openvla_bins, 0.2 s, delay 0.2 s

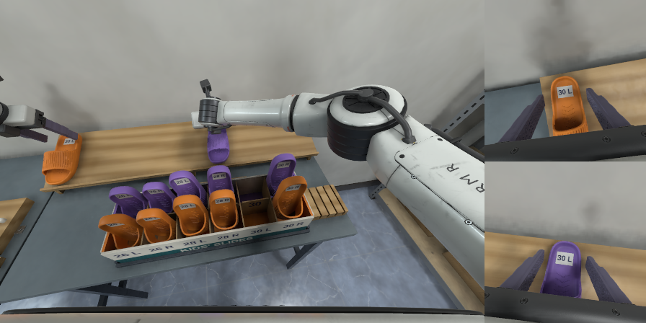R -99 -144 678, -11 -11 99, 99 -10 10, 84. L -620 -83 598, -8 20 98, 99 -10 10, 84. Base. Head 0 50. Camera 552, 0 -64 -77

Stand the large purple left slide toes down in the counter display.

127 127 129 128 127 129 125 128 128 128 128 128 128 168 128 128 128 128 128
